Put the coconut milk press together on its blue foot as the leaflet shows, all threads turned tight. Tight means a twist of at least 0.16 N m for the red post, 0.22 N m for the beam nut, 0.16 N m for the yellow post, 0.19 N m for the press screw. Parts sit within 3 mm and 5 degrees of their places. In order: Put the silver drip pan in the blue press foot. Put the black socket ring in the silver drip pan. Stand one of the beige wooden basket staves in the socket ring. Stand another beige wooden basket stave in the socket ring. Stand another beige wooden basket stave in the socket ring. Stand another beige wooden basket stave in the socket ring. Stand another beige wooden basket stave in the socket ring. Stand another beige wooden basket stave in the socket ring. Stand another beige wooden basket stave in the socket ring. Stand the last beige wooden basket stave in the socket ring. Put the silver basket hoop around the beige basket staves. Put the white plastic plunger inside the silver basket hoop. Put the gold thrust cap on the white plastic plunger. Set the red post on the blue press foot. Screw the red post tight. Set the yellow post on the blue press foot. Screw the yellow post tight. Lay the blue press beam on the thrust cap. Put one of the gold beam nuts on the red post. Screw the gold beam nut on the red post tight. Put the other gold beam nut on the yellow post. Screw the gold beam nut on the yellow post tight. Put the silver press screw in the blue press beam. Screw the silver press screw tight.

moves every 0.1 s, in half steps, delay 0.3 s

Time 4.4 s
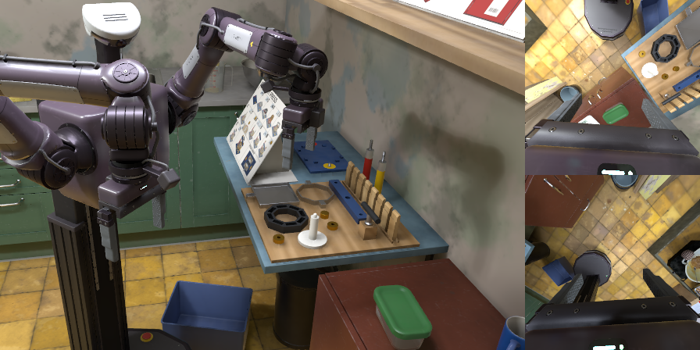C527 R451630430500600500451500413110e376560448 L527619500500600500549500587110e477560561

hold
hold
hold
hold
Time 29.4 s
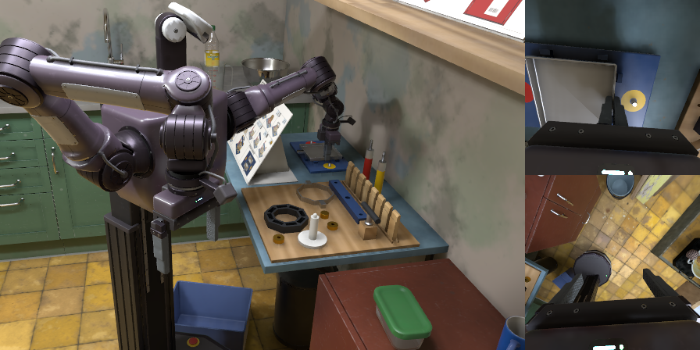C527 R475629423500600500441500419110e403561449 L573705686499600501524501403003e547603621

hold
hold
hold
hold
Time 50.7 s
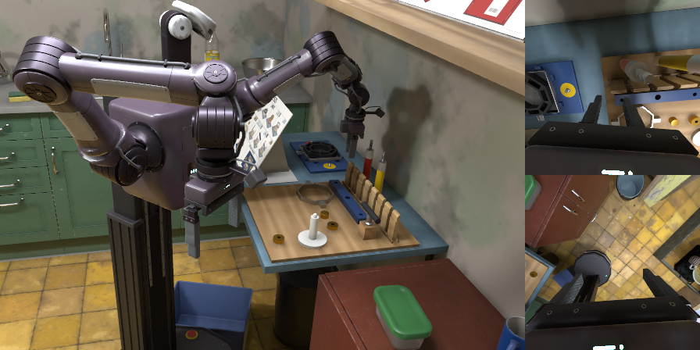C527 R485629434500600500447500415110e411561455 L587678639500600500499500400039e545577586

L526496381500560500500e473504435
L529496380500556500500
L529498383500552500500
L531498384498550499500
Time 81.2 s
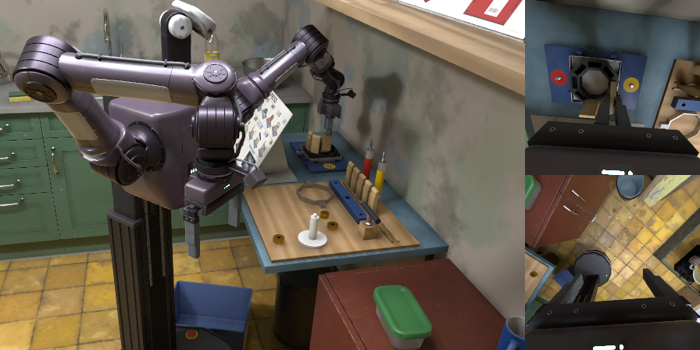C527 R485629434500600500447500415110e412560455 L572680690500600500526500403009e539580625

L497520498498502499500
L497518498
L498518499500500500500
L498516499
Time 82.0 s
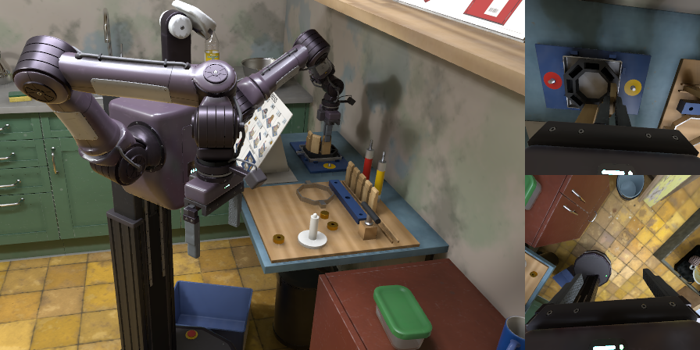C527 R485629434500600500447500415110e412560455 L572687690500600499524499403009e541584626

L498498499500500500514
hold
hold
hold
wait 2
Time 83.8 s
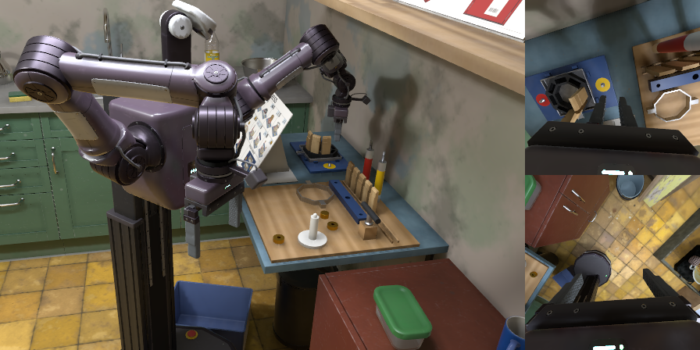C527 R485630434500600500447500415110e412560455 L579675665500600500483500401023e544576605

L525504378498568499500
L530506381500560500500
L535506381499552502500e482508432
L538504381497546501500
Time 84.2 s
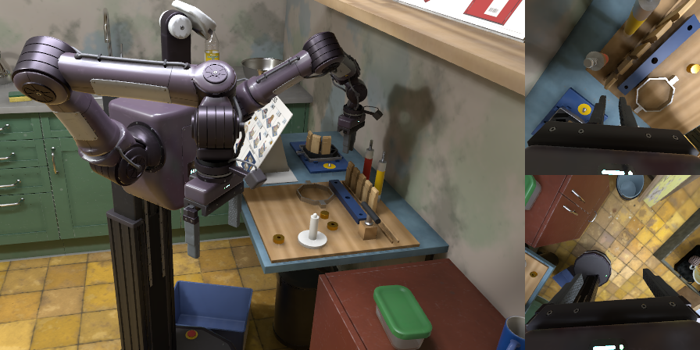C527 R485629434500600500447500415110e411560455 L584675637500600500434500425023e544576582

L537504385498540499500
L536508396500536500500
L530512413500530500500
L519516444498518499500
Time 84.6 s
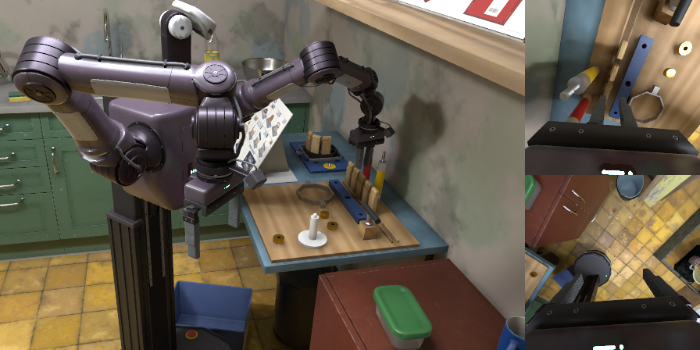C527 R485629434500600500447500415110e411560455 L593677611500600500410500456023e541579565

L510518471498510499500
L503514490
L502506497498502499500
L501500498
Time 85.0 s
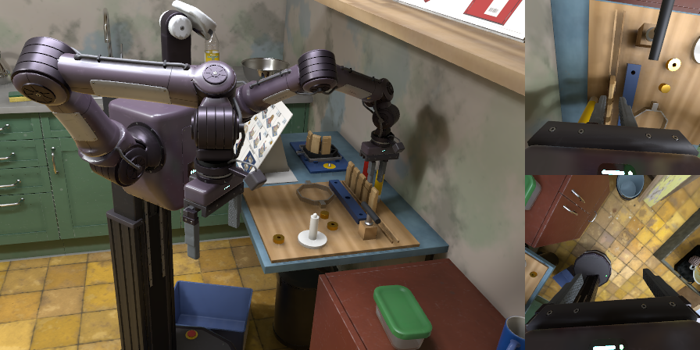C527 R485630434500600500447500415110e411560455 L599680594500600500403500474023e539582557

hold
hold
hold
hold
hold
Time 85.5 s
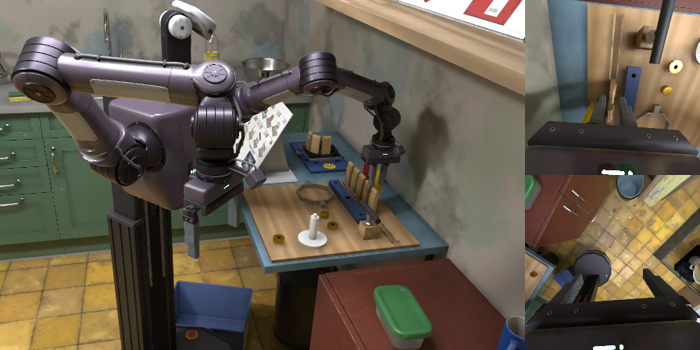C527 R485629434500600500447500415110e411561455 L599681593500600500403500476023e539583556

hold
L498500503
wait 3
L497516501
L497534501
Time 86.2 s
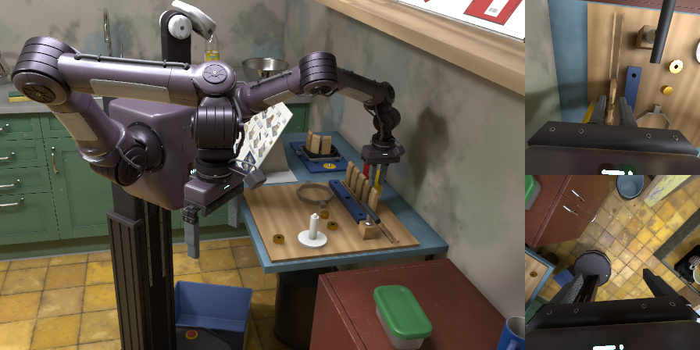C527 R485629434500600500447500415110e411560455 L599682593500600500403500476023e539583557

L499538502
L501532503e511514502
L497518501e505506503
L497504501
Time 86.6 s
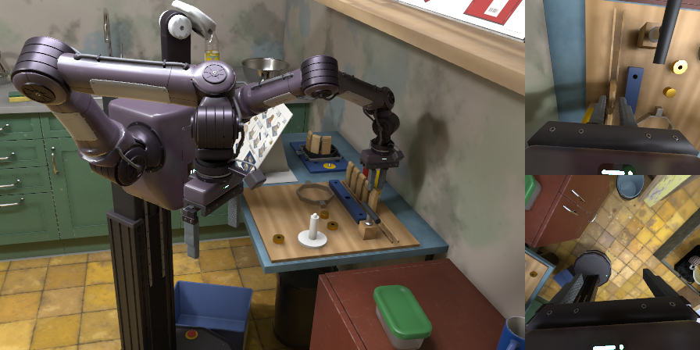C527 R485629434500600500447500415110e411560455 L599686593500600500403500476023e541586556

hold
hold
L497498501501500498477
hold
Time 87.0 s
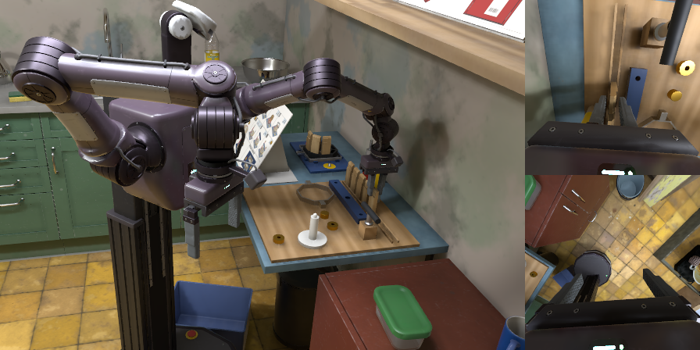C527 R485630434500600500447500415110e411561455 L599690593500600500403500476023e542587557

L499500502500500500500
hold
L497498501
hold
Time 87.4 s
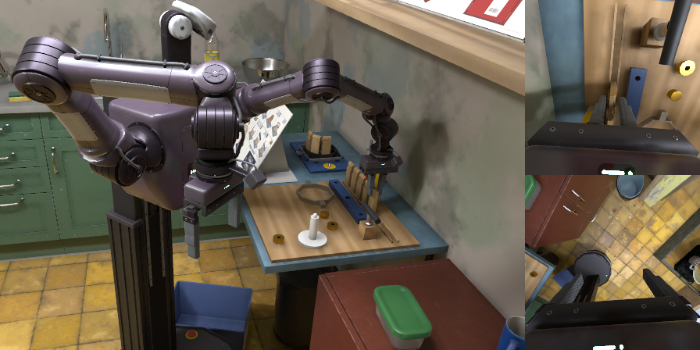C527 R485630434500600500447500415110e411561455 L599690593500600500403500476022e541587556

L497492501
L497464501
L490436501500496500500
L466432506500484500500
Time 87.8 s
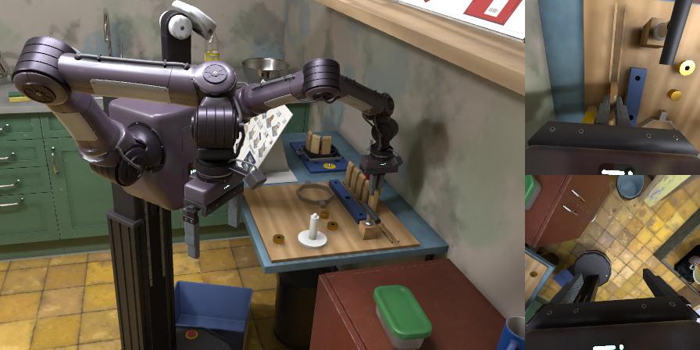C527 R485629434500600500447500415110e411561455 L599690593500600500403500476009e542587556

L443446511500470500500
L416474513499452502500
L396500523499438502500e458474477
L401514546500428500500e474478494
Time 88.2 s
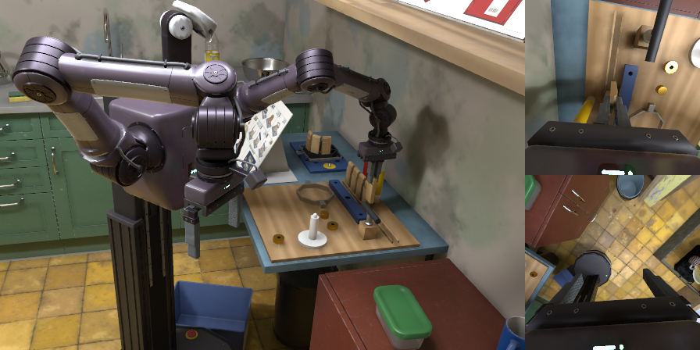C527 R485629434500600500447500415110e411561455 L595678594501600500405501468009e537581555

L420516574502422501500e499484518
L451512599499420502500
L483504620499422502500
L508500628500430500500
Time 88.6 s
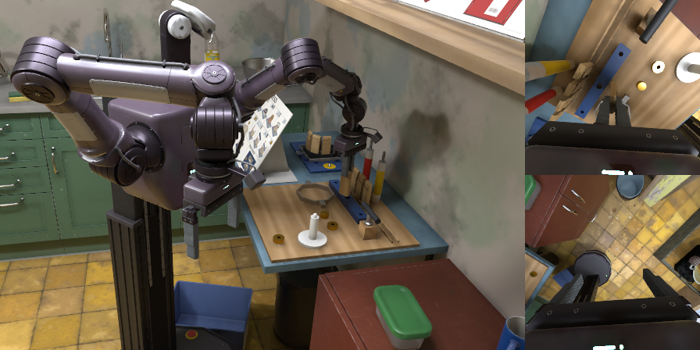C527 R485630434500600500447500415110e411560455 L574678601501600500433500426009e528575551

L523496627500438500500
L533492626502442501500e536498612
L538490624503446499500e526500615
L539488623501448498500e517508614
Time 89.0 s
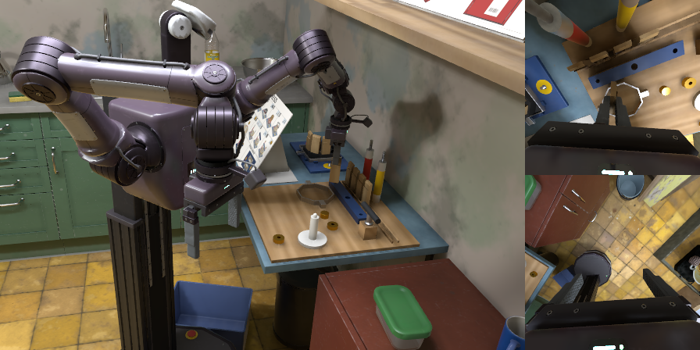C527 R485629434500600500447500415110e411560455 L572679627500600499484499401009e536572567

L539488623501448498500e507514615
L535490622501446498500
L529488624501444498500
L518488620501442498500
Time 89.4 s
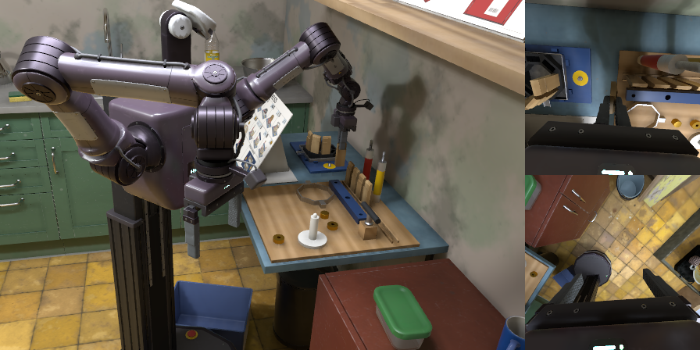C527 R485630434500600500447500415110e411560455 L580677655500600499526499403009e543573594

L501490612501440498500
L478494589503444499500
L462502561503454499500
L468512535500470500500
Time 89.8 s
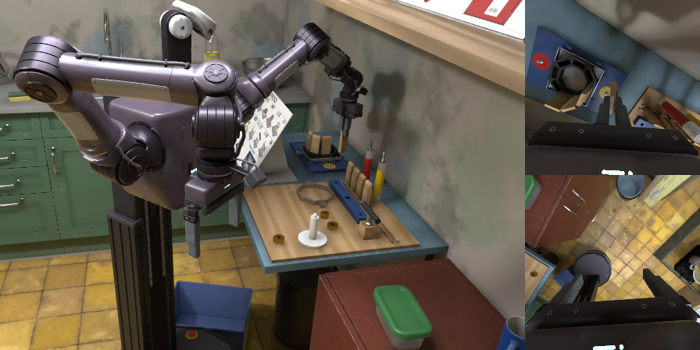C527 R485629434500600500447500415110e411561455 L586675683500600499565499424009e540578620

L481522517500484500500
L490518508
L494510503500498500500
L496502500500498500500
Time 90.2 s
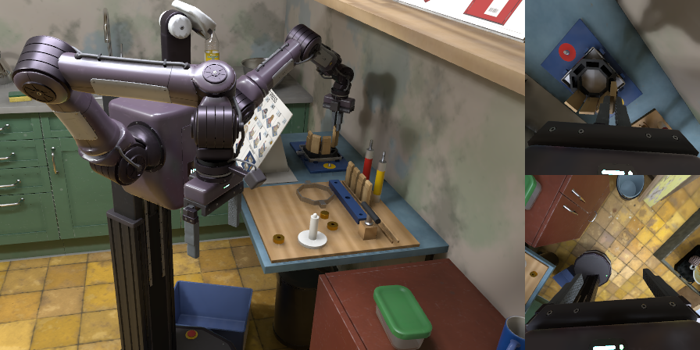C527 R485630434500600500447500415110e412561455 L580677695500600499585499447009e535581632

hold
L498496499
hold
hold
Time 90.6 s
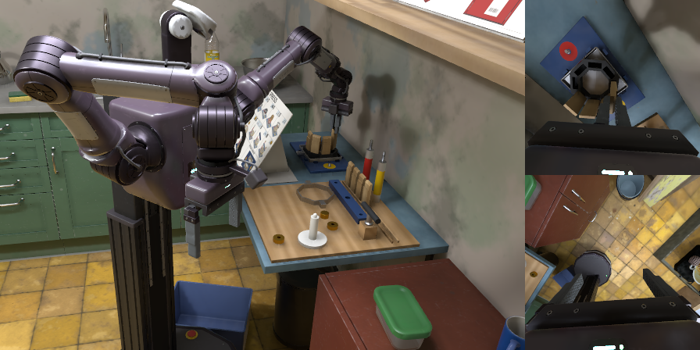C527 R485629434500600500447500415110e412561455 L579680696500600500586500449009e535583633

hold
hold
L497498498
L496496495
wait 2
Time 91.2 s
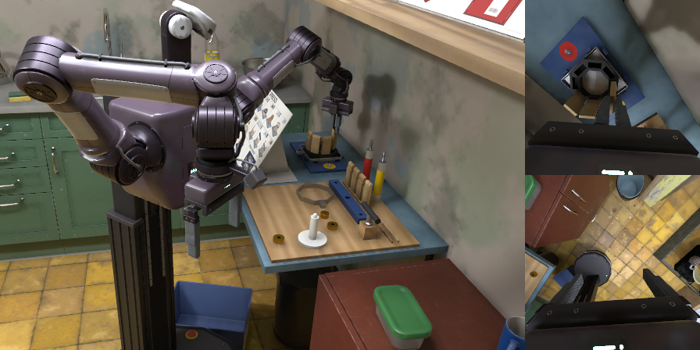C527 R485629434500600500447500415110e412561455 L580680696500600500586500449009e535583633

hold
L496510500
L496518500500502500500
L496520500
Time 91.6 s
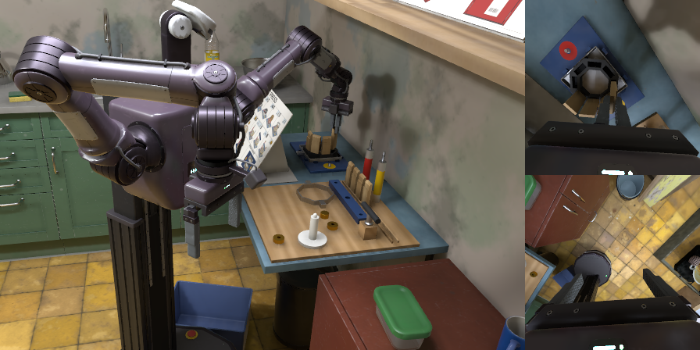C527 R485629434500600500447500415110e412561455 L579679695500600500586500449009e535582632

L498518499
L497518498
L496516500
L497508498
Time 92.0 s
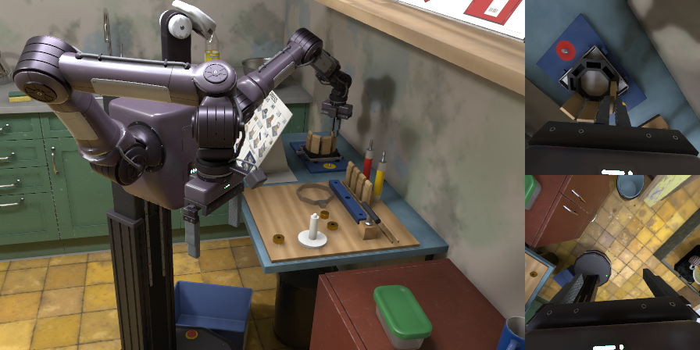C527 R485629434500600500447500415110e412561455 L579683695500600500586500448009e536584633

hold
L498498499
hold
L497498501500500500514
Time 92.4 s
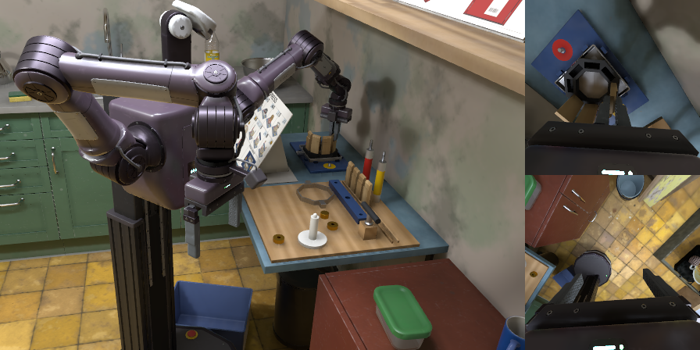C527 R485629434500600500447500415110e412561455 L579687695500600500586500448009e537586633

hold
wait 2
L497492498
L497472498
L498450496500504500500
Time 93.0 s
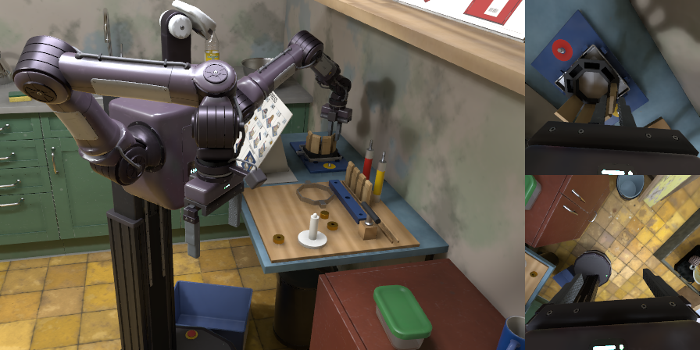C527 R485629434500600500447500415110e411561455 L579687695500600500586500448023e537586634

L499450478498516499500
L500460456498532499500
L507466430499554502500
L510468408499570502500
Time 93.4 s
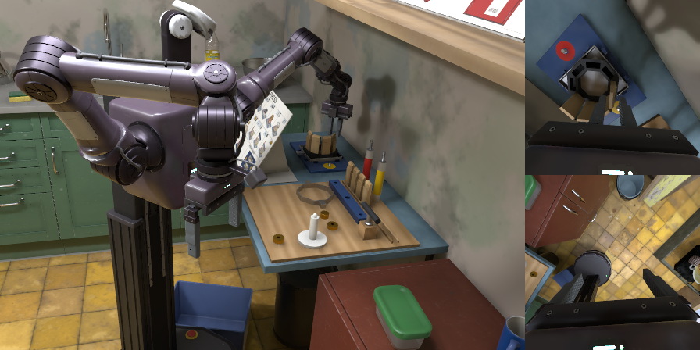C527 R485629434500600500447500415110e412561455 L579681695500600500585500447023e536583632

L509474394498580503500
L507480386498584503500
L505486380498584503500e517488392
L505492377498584503500e510494388
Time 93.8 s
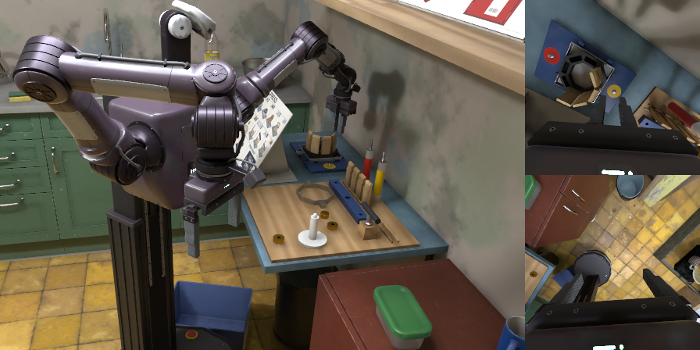C527 R485629434500600500447500415110e412560455 L581673681499600499559500419023e539577619

L506498376501586503500e507506386
L510502376501586503500
L517506376500584504500
L523512381501584503500
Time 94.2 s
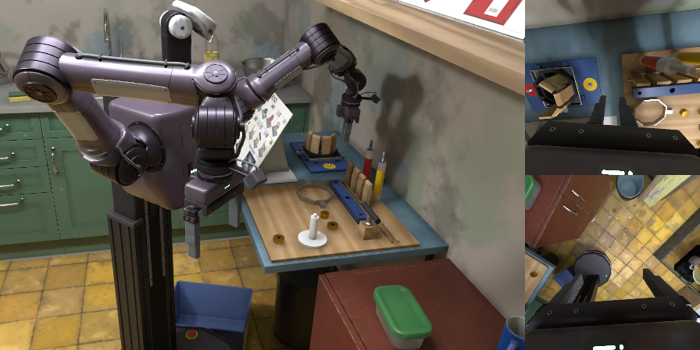C527 R485629434500600500447500415110e411560455 L583671654496600500498500400023e543574595

L531516388501584503500
L536518396501580503500
L534520411502568501500
L530522429500554500500
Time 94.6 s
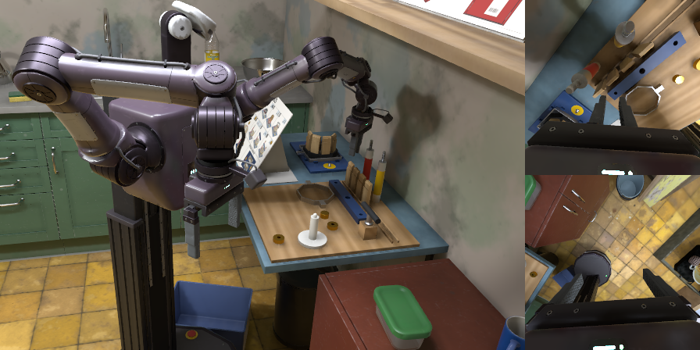C527 R485629434500600500447500415110e411561455 L587672627495600505436501423023e542578570

L519522456500536500500e500518479
L510522478500520500500e503512490
L503516490500510500500
L502508497
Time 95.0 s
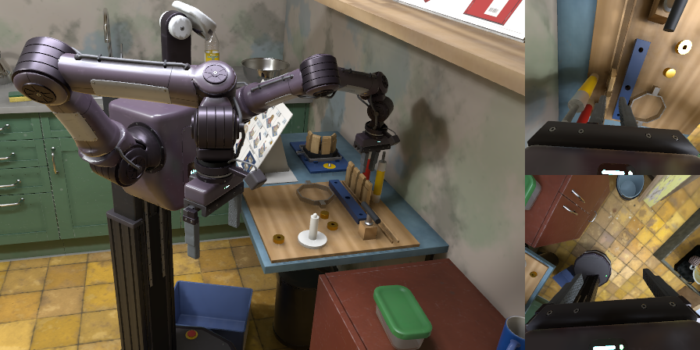C527 R485630434500600500447500415110e411561455 L595677606497600508406500466023e540586556

L500502500
L497500501
hold
hold
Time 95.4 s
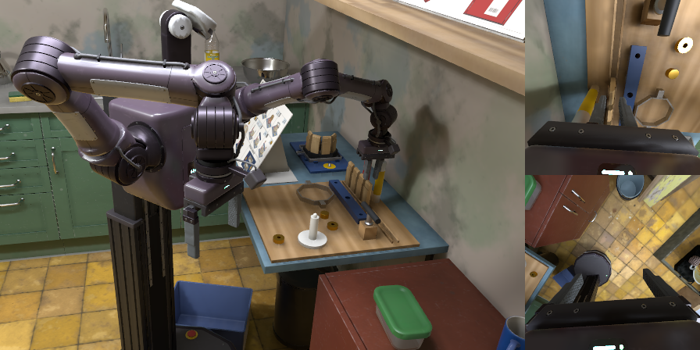C527 R485629434500600500447500415110e411560455 L597681603498600509403500476023e541587554

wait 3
L498500503
hold
hold
L499498502
hold
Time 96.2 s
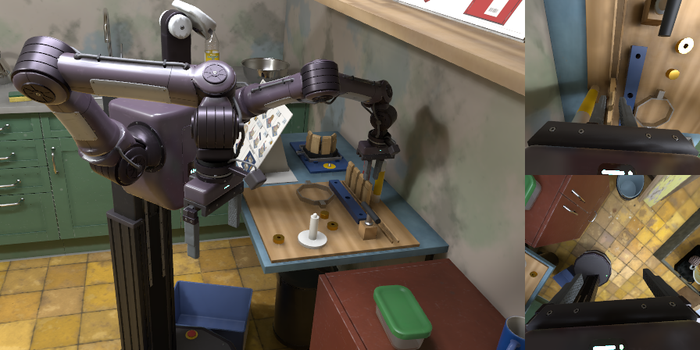C527 R485630434500600500447500415110e411560455 L597681603498600509403500476023e541588555

L499502502
L497516501
L498532499
L500538500
L500532500
L497518501
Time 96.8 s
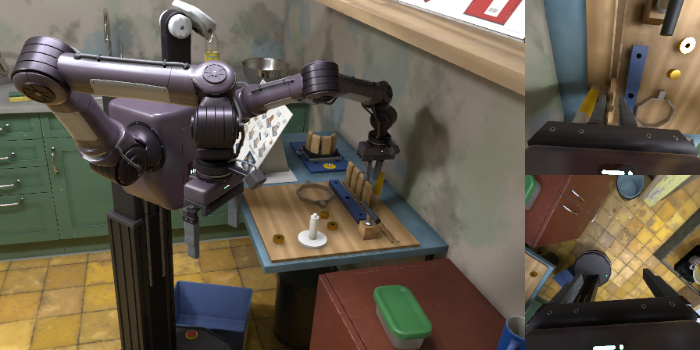C527 R485629434500600500447500415110e411560455 L597683603498600509403500476023e541589555

hold
hold
hold
L499498502500502500477
